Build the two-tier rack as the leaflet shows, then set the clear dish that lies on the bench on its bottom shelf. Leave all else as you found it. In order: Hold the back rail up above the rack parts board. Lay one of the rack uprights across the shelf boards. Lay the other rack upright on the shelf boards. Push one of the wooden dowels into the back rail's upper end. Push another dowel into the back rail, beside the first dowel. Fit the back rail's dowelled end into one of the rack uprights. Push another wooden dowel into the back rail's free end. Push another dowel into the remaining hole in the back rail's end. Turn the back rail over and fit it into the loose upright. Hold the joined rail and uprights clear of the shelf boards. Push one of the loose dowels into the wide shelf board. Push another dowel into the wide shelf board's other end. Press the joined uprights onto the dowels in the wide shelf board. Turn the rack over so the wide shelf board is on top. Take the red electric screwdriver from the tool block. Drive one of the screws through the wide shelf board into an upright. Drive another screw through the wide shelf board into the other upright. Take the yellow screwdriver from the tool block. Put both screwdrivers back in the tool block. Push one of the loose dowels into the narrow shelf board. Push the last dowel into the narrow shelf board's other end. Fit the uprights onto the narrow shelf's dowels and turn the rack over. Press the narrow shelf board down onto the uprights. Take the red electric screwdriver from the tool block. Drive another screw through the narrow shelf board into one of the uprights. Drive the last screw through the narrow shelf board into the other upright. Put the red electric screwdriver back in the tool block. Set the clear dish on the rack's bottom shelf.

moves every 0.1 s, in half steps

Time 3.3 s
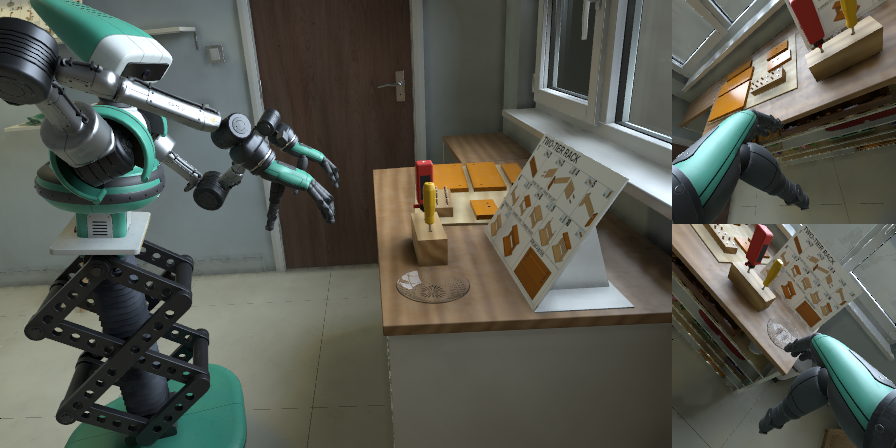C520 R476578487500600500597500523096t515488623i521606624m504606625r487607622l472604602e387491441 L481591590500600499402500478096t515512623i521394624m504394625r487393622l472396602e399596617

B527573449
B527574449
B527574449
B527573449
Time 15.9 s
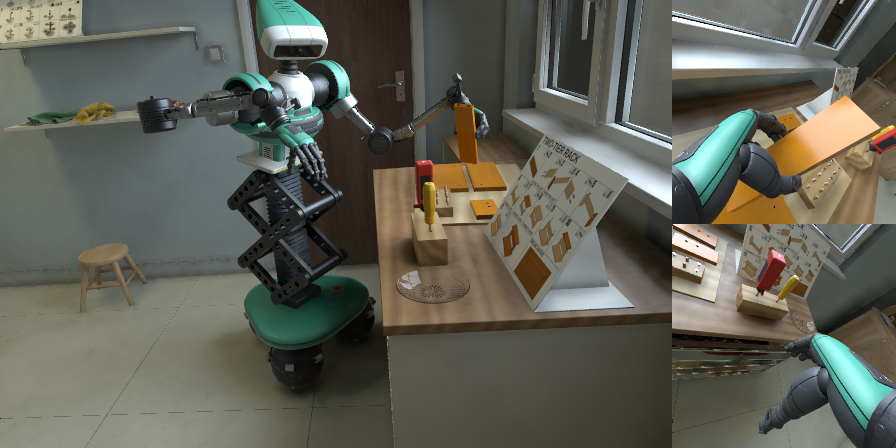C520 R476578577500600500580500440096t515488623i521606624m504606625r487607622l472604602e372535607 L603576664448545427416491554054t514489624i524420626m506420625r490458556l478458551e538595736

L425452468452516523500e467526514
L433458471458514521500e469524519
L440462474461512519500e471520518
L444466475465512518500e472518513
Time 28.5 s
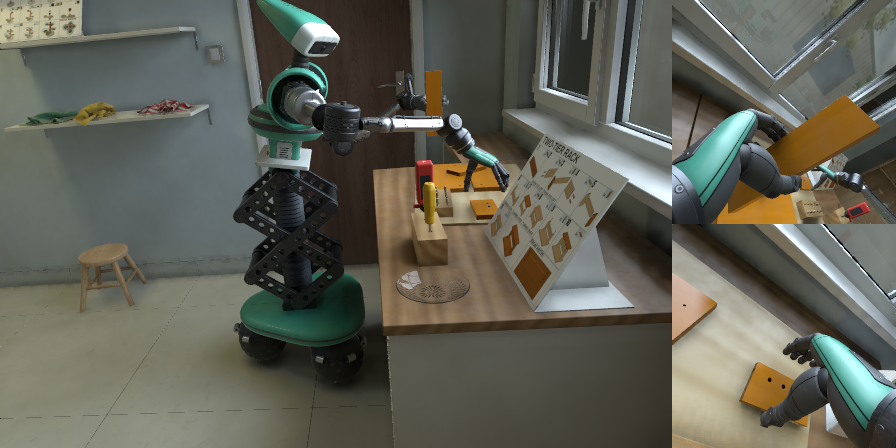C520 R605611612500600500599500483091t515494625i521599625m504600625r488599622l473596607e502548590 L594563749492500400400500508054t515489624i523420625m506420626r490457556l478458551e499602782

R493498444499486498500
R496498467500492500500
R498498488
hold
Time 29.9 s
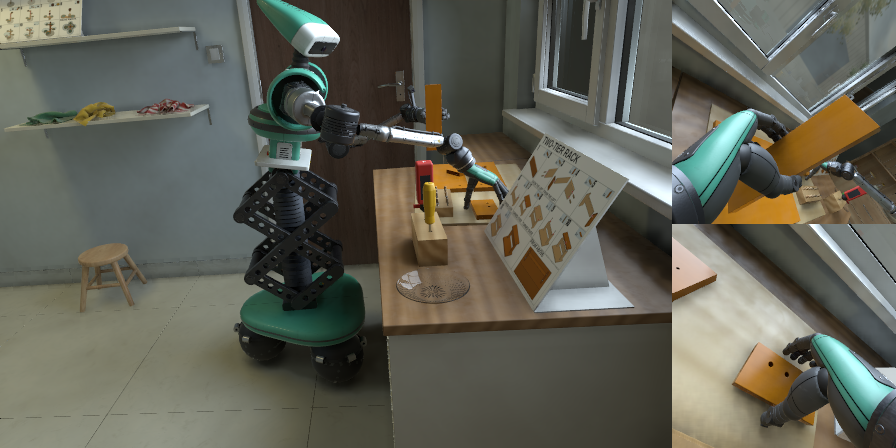C520 R604623607500600500599500489089t515495625i521598626m504599625r488599622l473594607e501550589 L591575734483501402402500517054t515489624i523420625m506420626r490457556l478458551e495604782

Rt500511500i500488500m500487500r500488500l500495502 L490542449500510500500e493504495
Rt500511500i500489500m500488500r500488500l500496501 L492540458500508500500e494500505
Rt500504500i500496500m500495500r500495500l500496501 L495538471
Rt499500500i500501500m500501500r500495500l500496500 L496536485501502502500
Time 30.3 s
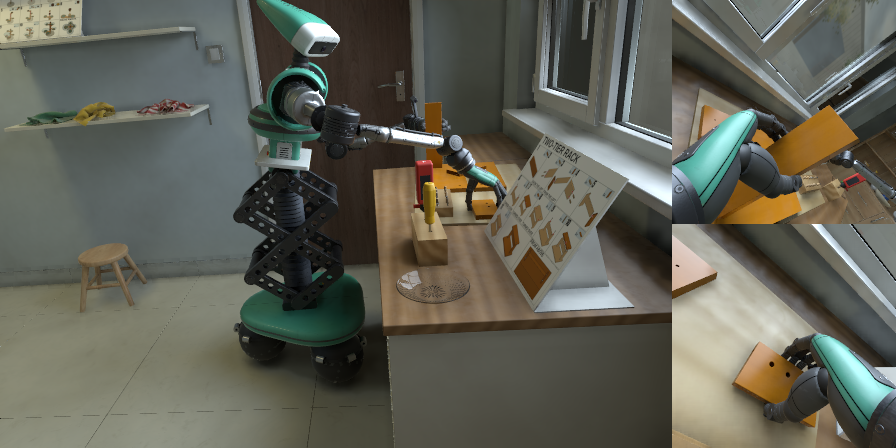C520 R604623607500600500599500489068t516504625i521587626m504587625r488586622l473588609e501550590 L589584725477500403403500523054t515489624i523420625m506420626r490457556l478458551e494605781

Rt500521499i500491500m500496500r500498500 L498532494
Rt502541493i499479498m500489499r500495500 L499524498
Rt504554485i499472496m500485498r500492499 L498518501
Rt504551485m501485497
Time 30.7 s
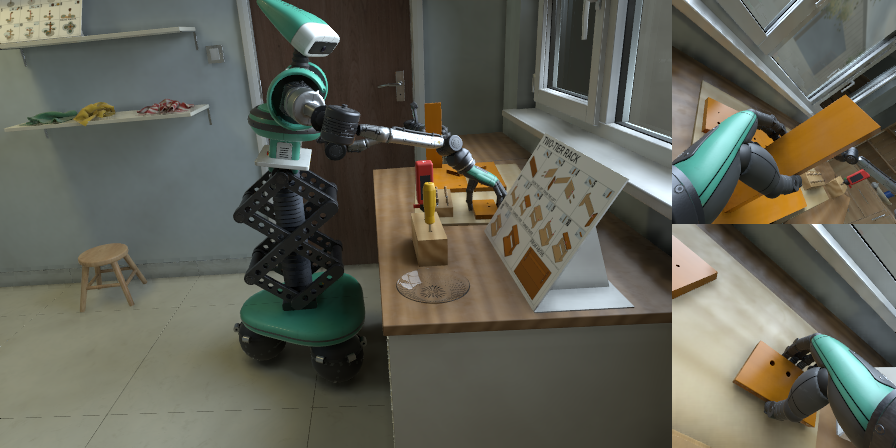C520 R604623607500600500599500489064t516508625i521586626m503587625r487586622l473585609e501550590 L589590725477500403403500523054t515489624i523420625m506420626r490457556l478458551e493606780

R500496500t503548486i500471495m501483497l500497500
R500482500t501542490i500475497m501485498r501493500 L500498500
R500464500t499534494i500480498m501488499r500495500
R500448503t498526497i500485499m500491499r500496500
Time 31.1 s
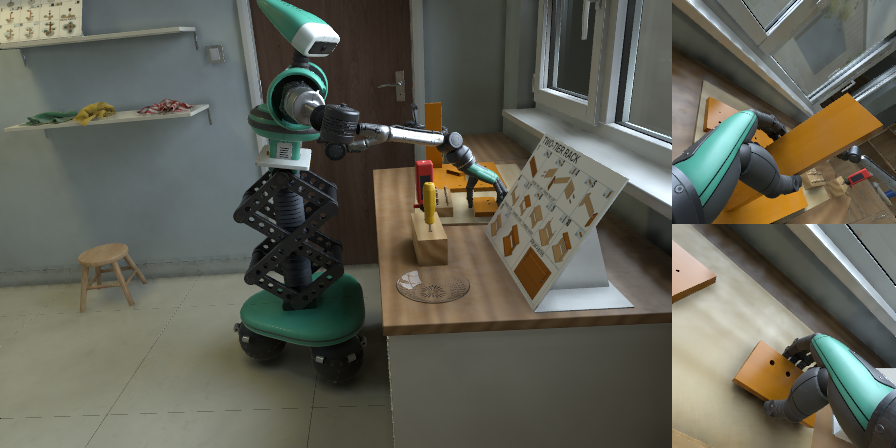C520 R604620607500600500599500489064t517508625i521586626m504586625r488586622l473582609e500549589 L589590725477501403403500523054t515489624i523420625m506420626r490457556l478458551e493606780

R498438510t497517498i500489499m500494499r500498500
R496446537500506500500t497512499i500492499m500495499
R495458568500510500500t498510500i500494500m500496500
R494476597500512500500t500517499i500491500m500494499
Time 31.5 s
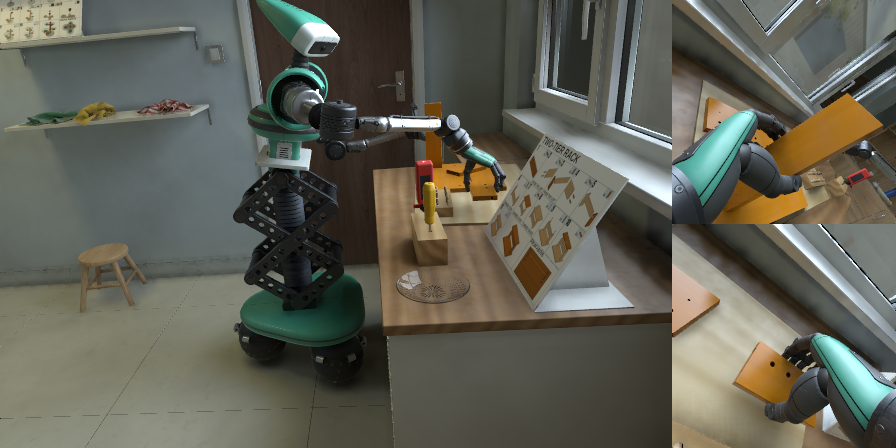C520 R604609615500600500599500485066t514505624i521586625m504586625r487586622l473582609e500547589 L589590725477501403403500523054t515489624i523420625m506420626r490457556l478458551e493606780

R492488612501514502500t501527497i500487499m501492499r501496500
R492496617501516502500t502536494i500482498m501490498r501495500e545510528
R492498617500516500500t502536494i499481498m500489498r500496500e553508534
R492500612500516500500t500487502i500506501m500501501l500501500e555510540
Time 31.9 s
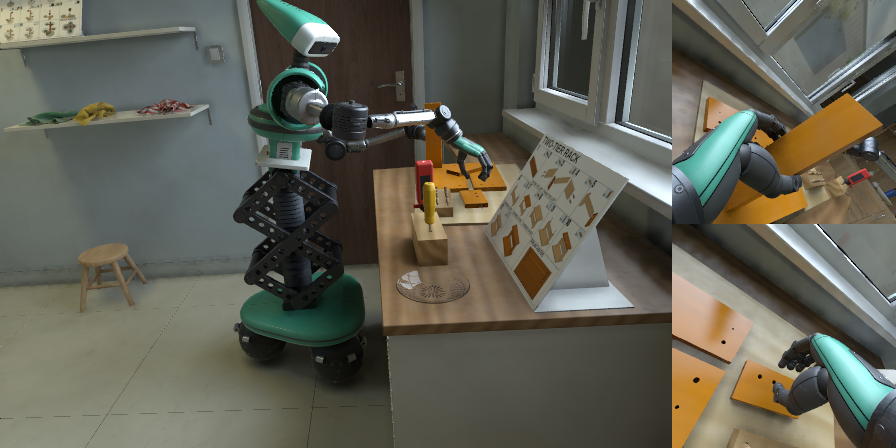C520 R602608639500600500597500474021t516537620i521569624m504576624r488582622l473582609e509549594 L589590725477501403403500523054t515489624i523420625m506420626r490457556l478458551e493606780

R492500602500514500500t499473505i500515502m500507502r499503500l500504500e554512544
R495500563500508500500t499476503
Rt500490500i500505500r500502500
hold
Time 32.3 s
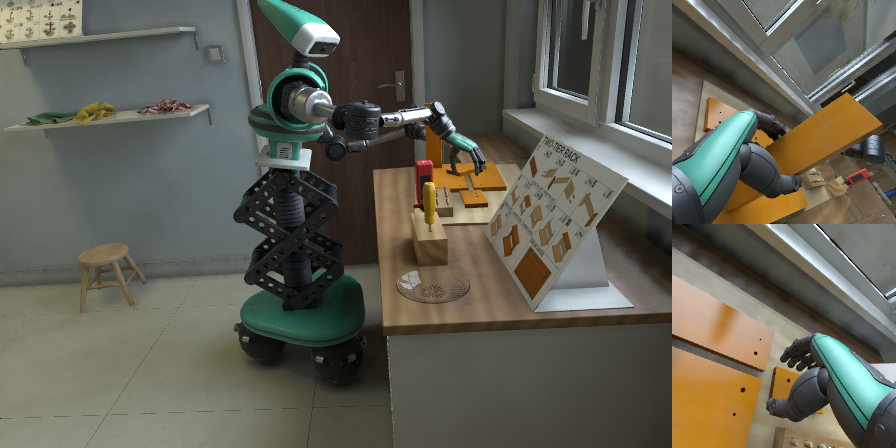C520 R601608653501600500595499468058t515511624i521584626m504583626r487584622l473586609e516550600 L589590725477501403403500523054t515489624i523420625m506420626r490457556l478458551e493606780

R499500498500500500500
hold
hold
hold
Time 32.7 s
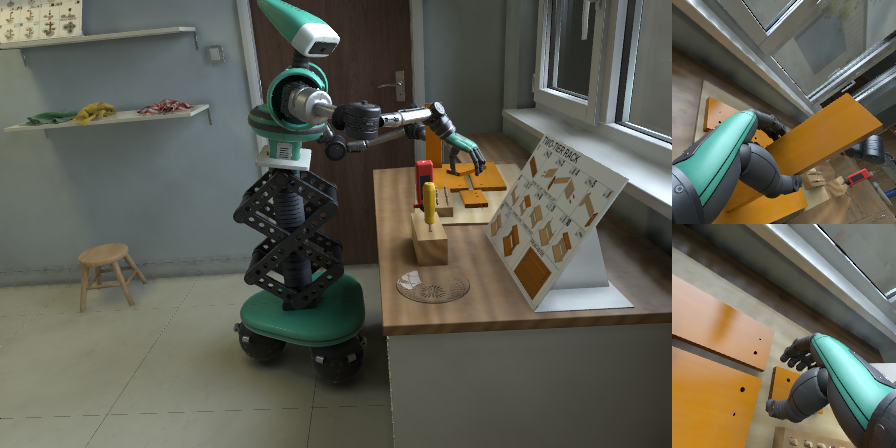C520 R601608653501600500595499468059t515510624i521584625m504583626r488584622l473586609e516550600 L589590725477501403403500523054t515489624i523420625m506420626r490457556l478458551e493606780

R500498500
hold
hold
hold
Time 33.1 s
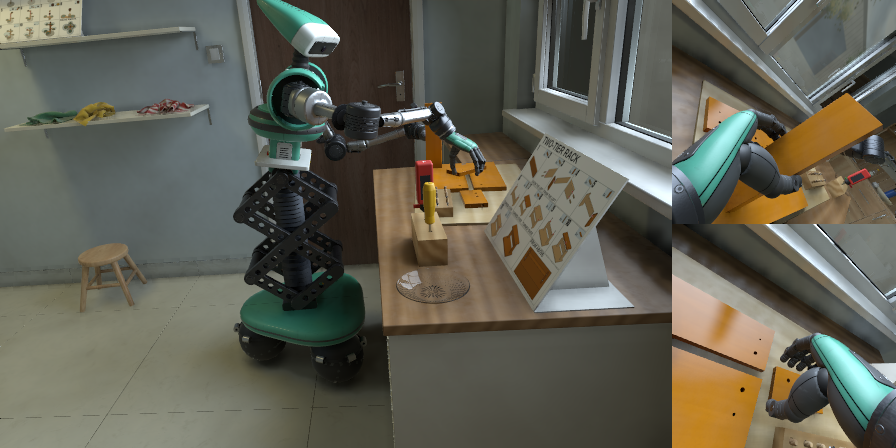C520 R601608653500600500595500468059t515510624i521584625m504583626r488584622l473586609e516550600 L589590725477501403403500523054t515489624i523420625m506420626r490457556l478458551e493606780

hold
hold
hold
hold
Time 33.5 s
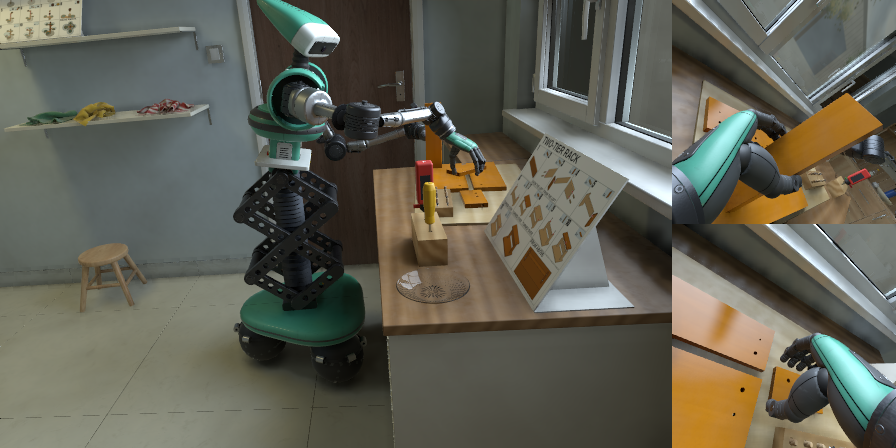C520 R601608653500600500595499468059t515510624i521584625m504583626r488584622l473586609e516550600 L589590725477501403403500523054t515489624i523420625m506420626r490457556l478458551e493606780

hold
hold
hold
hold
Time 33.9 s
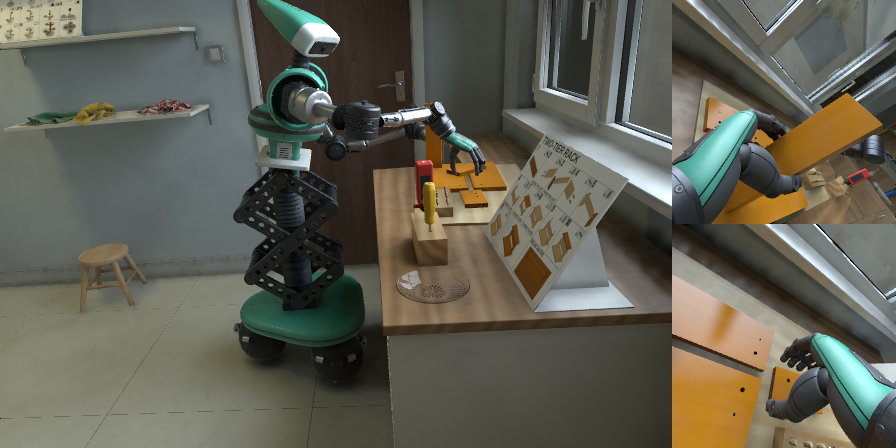C520 R601608653500600500595499468059t515510624i521584625m504583626r488584622l473586609e516550600 L589590725477501403403500523054t515489624i523420625m506420626r490457556l478458551e493606780

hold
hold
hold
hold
